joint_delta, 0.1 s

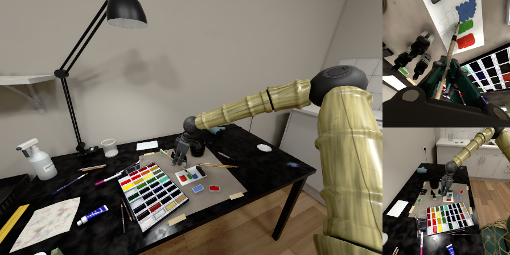R joints 135 39 39 111 -58 -44 -12, 734 -155 88, 18 29 -94, -86 52 0, 10. Torso joints 429. Base. Camera 138 -31 562, 86 -29 -42, -32 -95 0

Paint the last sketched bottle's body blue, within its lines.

R502498499503499503504490 B500500500
